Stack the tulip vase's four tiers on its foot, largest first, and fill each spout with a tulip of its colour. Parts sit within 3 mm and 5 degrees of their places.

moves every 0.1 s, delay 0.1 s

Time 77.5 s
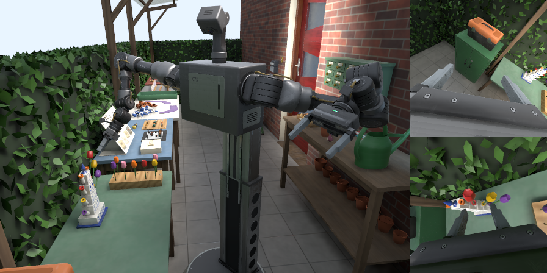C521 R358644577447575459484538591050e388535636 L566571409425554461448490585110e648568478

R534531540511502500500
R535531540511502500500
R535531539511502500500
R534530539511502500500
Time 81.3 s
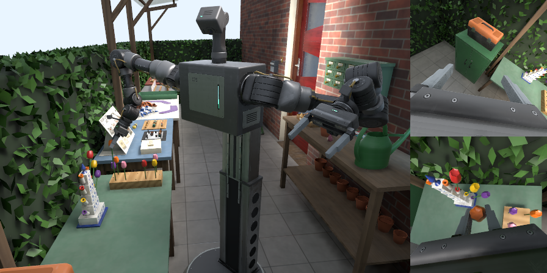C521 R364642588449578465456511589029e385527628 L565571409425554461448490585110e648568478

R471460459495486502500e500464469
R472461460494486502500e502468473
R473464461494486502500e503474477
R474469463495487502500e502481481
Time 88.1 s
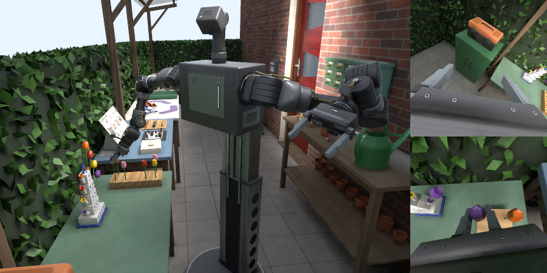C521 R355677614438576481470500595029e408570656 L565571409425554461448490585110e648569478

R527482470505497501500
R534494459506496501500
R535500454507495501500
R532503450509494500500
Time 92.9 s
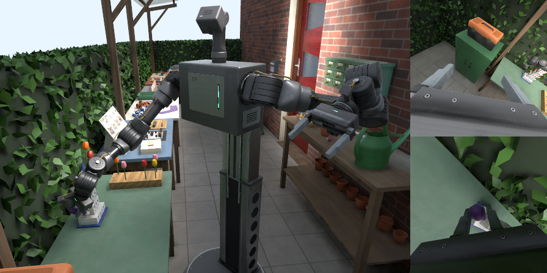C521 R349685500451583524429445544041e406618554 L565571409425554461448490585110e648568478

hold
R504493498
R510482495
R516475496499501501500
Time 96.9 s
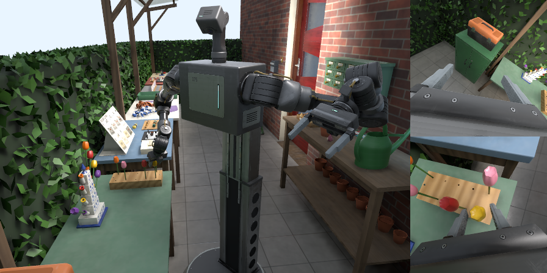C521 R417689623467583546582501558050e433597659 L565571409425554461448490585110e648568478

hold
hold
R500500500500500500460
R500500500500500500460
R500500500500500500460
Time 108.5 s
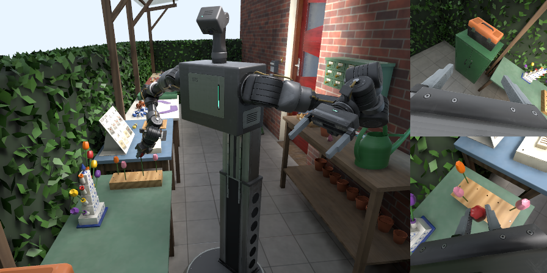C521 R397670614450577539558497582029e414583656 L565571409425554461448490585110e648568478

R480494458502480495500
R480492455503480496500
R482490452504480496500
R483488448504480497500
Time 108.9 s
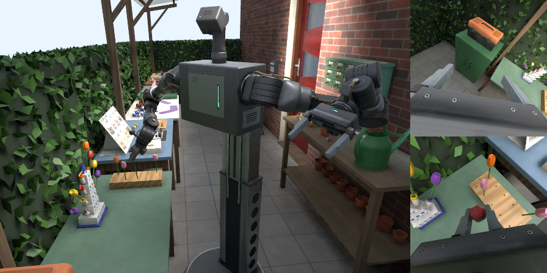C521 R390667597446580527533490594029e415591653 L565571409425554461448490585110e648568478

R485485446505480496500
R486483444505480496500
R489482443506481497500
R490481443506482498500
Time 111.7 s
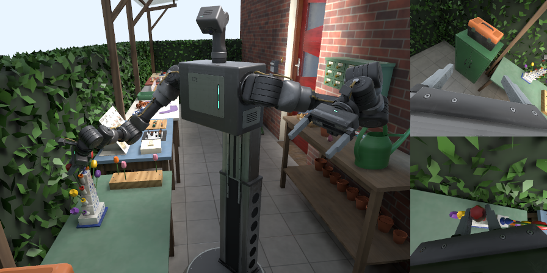C521 R347639510438577513464457583029e400618575 L565571409425554461448490585110e648568478

R500511505
R500514507
R500516508
R500516508
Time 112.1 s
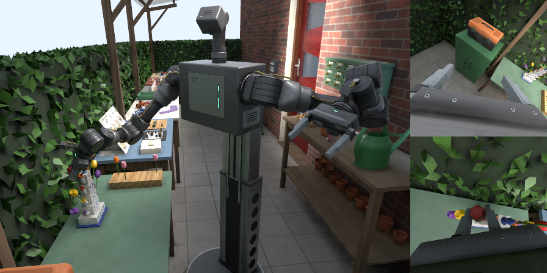C521 R347643512438577513464457583029e401619577 L565571409425554461448490585110e648568478

R500515508
R500509505
R500504502
R500500500
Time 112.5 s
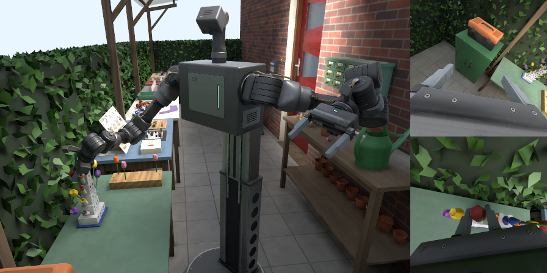C521 R347648514438577513464457583029e402621581 L565571409425554461448490585110e648568478

hold
hold
R500500500500500500521
hold
hold
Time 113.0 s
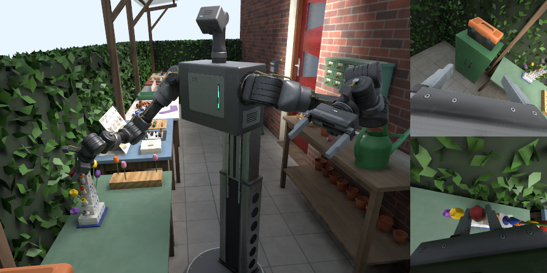C521 R347648514438577513464457583039e402621581 L565571409425554461448490585110e648568478

hold
R505494499
R513483497
R520476499499501501500
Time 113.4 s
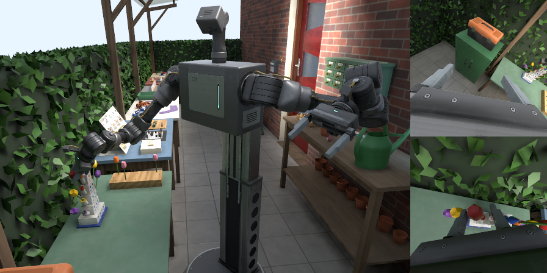C521 R348647514438577513464457583050e402621581 L565571409425554461448490585110e648568478

R523478504499502501500e496497506
R522489518498503503500
R518503535496505505500
R514514550494508507500
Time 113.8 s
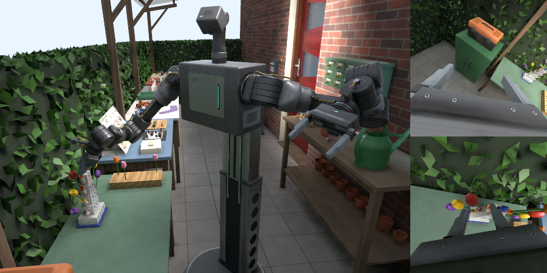C521 R357640518436576513468458585050e401620583 L566571409425554461448490585110e648568478

R511517557493510507500
R509517559493512506500
R506517560493513505500
R504517559494514505500
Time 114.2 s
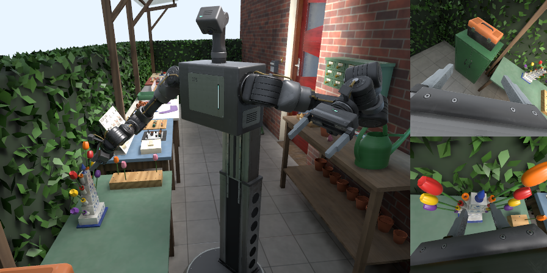C521 R361647540431571515484465592050e401616607 L565571409425554461448490585110e648568478

R502516560494514505500
R501515560494515504500
R500515562494516503500e506472542
R499515561494516503500e507473538
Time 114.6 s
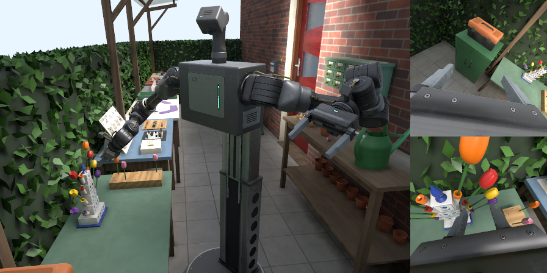C521 R361653564431568522504473596050e403607627 L565571409425554461448490585110e648568478

R498515562494516503500
R499516560493516503500
R499516561493517503500
R499518560493518502500
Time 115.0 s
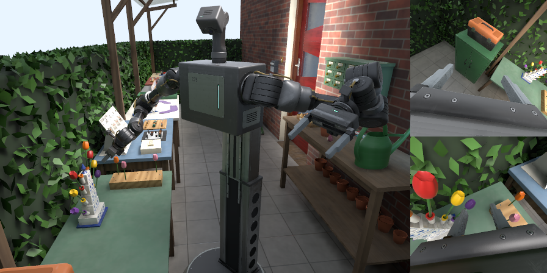C521 R360659588434569531526483595050e407597641 L565571409425554461448490585110e648568478

R499519558493518501500
R500521557493518501500
R500522558492518501500
R499525558492518500500
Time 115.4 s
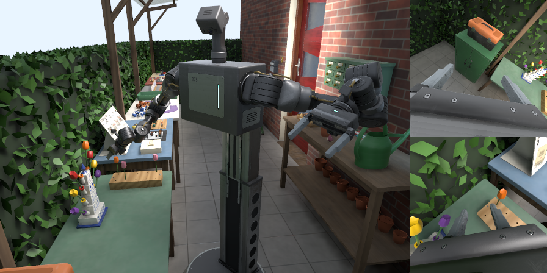C521 R358667611442571539549493587050e425605650 L565571409425554461448490585110e648568478

R499529558493518499500
R496534548494515499500
R491538535496509499500
R488537521e502519470
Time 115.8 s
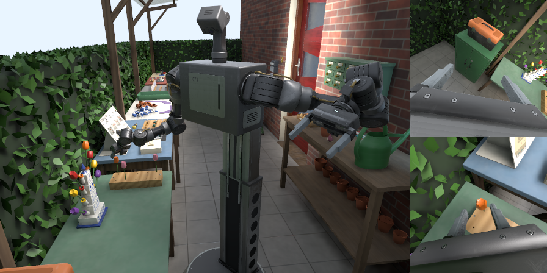C521 R357678632452576544567500574050e454628637 L566571409425554461448490585110e648568478

R488531512e495511480
R492522505
R496511501
hold
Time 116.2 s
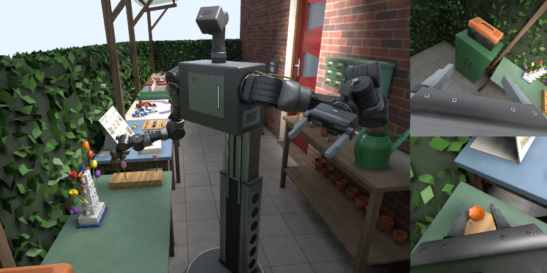C521 R353689638453577544568500573050e454634628 L565571409425554461448490585110e648568478

hold
hold
hold
hold
R500500499500500500460
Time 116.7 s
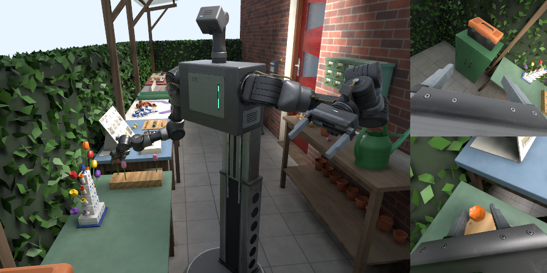C521 R353689637453577543568500573050e454634627 L565571409425554461448490585110e648568478

R500500499500500500460
R500500500500500500460
R500500500500500500460
R500500500500500500469
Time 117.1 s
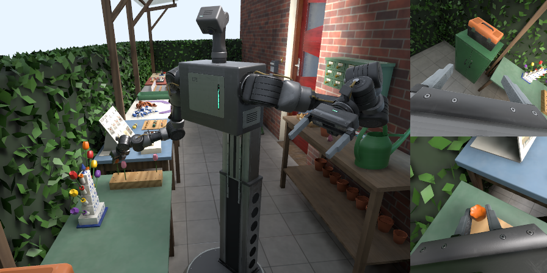C521 R353689637453577543568500573030e453634627 L565571409425554461448490585110e648568478

hold
R500492500
R500478500
R499463500
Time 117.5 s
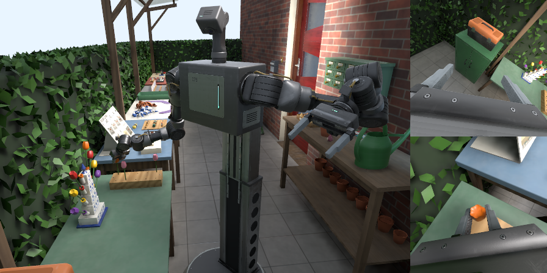C521 R353688637453577543568500573029e454634628 L565571409425554461448490585110e648568478

R498454498500499500500
R495449492502496501500
R491447482504490503500
R488449474505485504500
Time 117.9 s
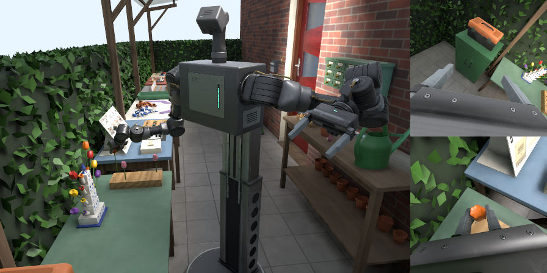C521 R352669635450575543565500576029e453630633 L565571409425554461448490585110e648568478

R485452467505482504500
R484455463506481504500
R482456459506481504500
R482459457506481503500
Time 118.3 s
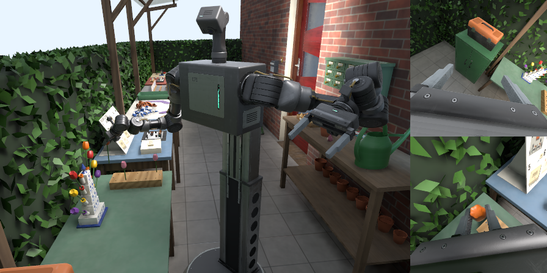C521 R347650622437569535545497589029e449626639 L565571409425554461448490585110e648568478

R481461454505481503500
R481463452505481503500
R482466449505482502500e477514466
R482470448505482502500e474513462
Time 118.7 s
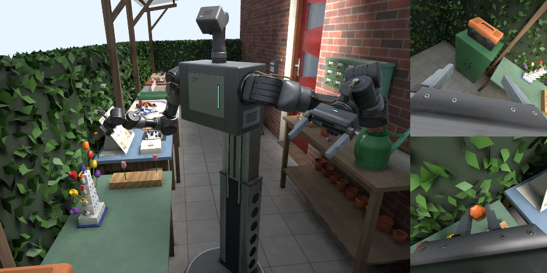C521 R340635603427564522521491597029e441628633 L565571409425554461448490585110e648568478

R481474446504483501500e473512457
R481478445503483501500e474513450
R481480444504484500500e473508449
R483484443504485499500e474506446
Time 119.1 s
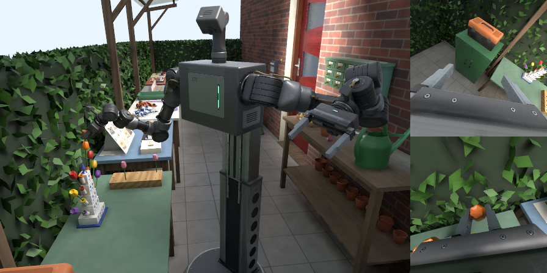C521 R333625582422562508498485599029e431632617 L565571409425554461448490585110e648568478

R484484442504486499500e473500448
R488487441503486498500
R492487440503487497500
R498488440504489496500
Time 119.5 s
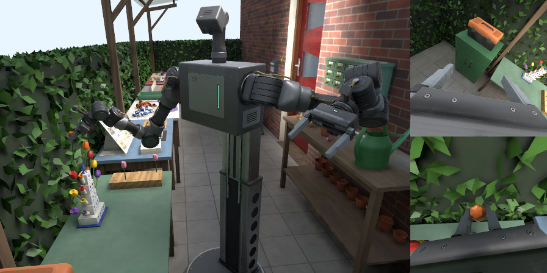C521 R328619559423564496479480596029e421633597 L565571409425554461448490585110e648568478

R504489441504491495500
R513492443504493493500
R522495445504495492500
R530498450505499491500
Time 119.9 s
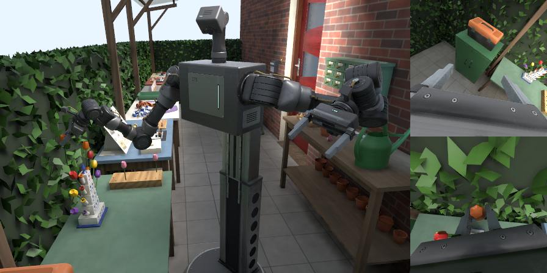C521 R331615536429570492467477591029e412628582 L565571409425554461448490585110e648568478

R535502456505502490500
R533507467504503491500
R524513480502502494500
R513514492501501497500
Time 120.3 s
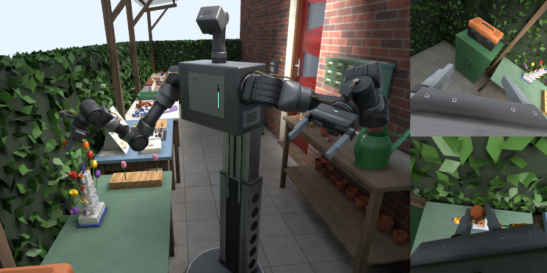C521 R344616520437578498466474590029e409625570 L565571409425554461448490585110e648568478

hold
R501503501500500499500
hold
hold
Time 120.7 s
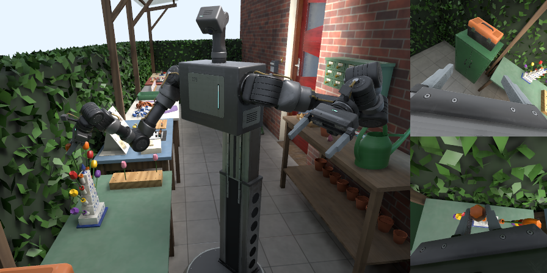C521 R346619519439579499466475590029e411626569 L565571409425554461448490585110e648568478

R501503501
R502506502
R501509503501499500500
R500509503
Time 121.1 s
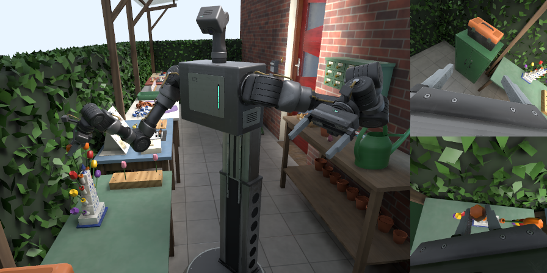C521 R347621519439579499466475590029e411627570 L565571409425554461448490585110e648568478

R500510503
R500511503
R500514504
R500517505
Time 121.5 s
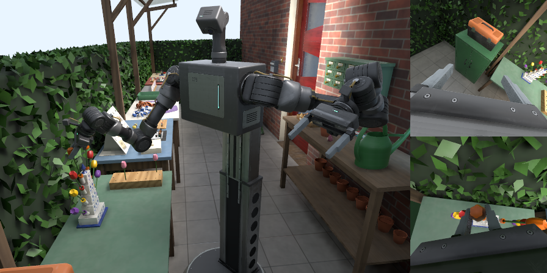C521 R347625520439579499465474590029e413628573 L565571409425554461448490585110e648568478

R500518505
R500516505
R500510503
hold
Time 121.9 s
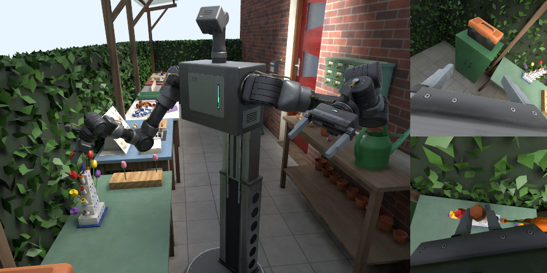C521 R347632522439579499465474590029e414630577 L565571409425554461448490585110e648568478

hold
R500500500500500500520
hold
hold
hold
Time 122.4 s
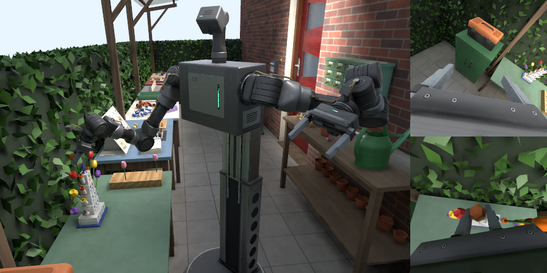C521 R347632522439579499465474590038e415630578 L565571409425554461448490585110e648568478

R501498500
R507491500
R513482499499500500500
R517473499498500500500e503501487
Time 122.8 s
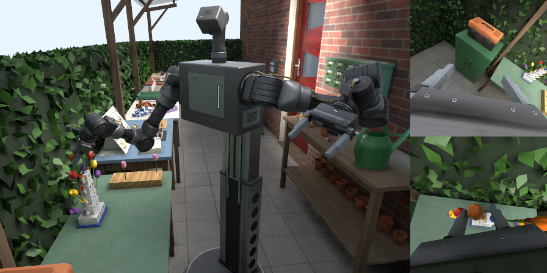C521 R348631523439579499465474590049e415630578 L565571409425554461448490585110e648568478

R515468499497499499500e502500483
R506463498493497499500
R495461497488495499500
R488462496486493499500
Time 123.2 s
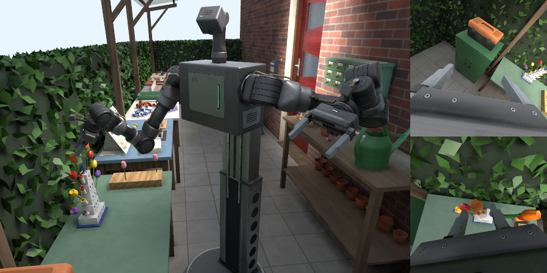C521 R353619522440579494463479590049e416630571 L566571409425554461448490585110e648568478

R486466496486493499500e504490455
R487472497489495499500e508485443
R491479498492497500500e513479434
Re511483452
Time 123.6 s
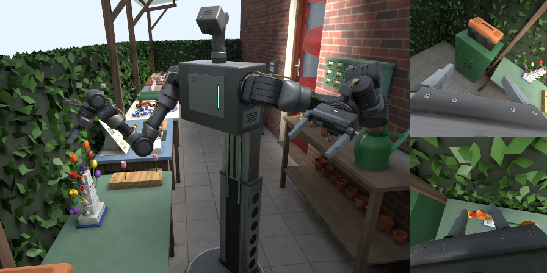C521 R348605521443578474455497589049e419626552 L565571409425554461448490585110e648568478

R499497499499500500500
hold
hold
hold
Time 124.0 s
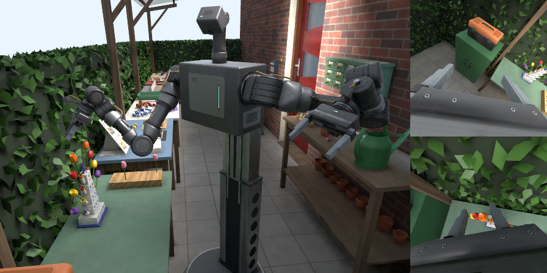C521 R347603520443577470454500589049e422622539 L566571409425554461448490585110e648568478

hold
R501500499
hold
hold
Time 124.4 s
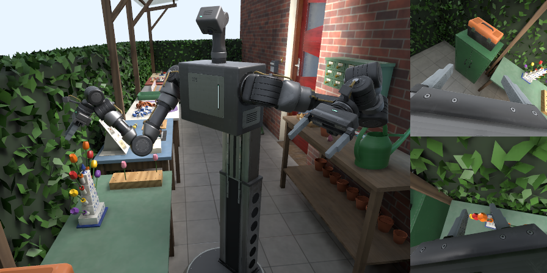C521 R347603520443577470454500589049e422622540 L565571409425554461448490585110e648568478

hold
hold
hold
hold
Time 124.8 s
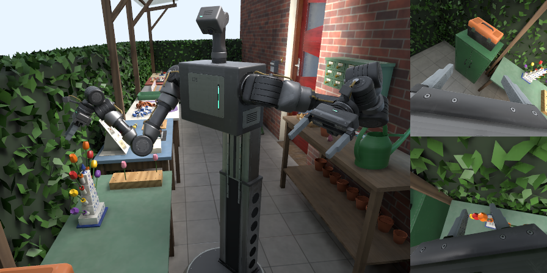C521 R347603520443577470454500589049e423622540 L565571409425554461448490585110e648568478

hold
hold
hold
hold
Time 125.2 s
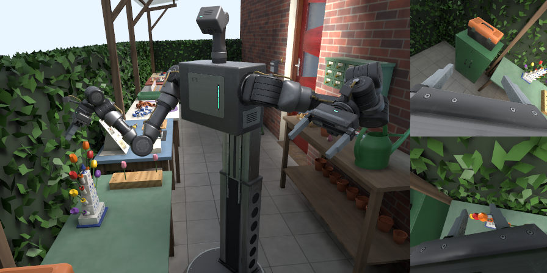C521 R347603520443577470454500589049e423622540 L565571409425554461448490585110e648568478

hold
hold
hold
hold
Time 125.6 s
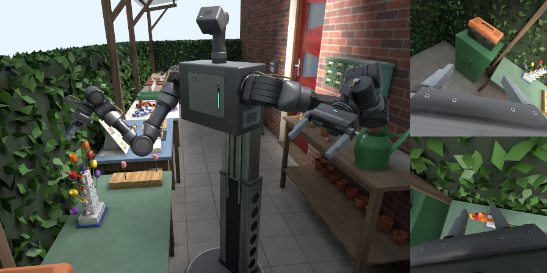C521 R347603520443577470454500589049e423622540 L565571409425554461448490585110e648568478

done
